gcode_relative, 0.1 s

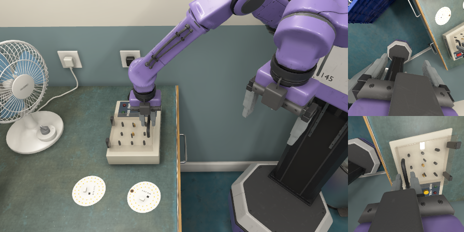R 488 -439 135, 0 0 -100, 71 -71 0, 24. L 464 -62 407, 0 0 -100, 0 -100 0, 94. Camera 856 55 819, -48 -48 -73, -70 71 -1

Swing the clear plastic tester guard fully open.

G4 P0
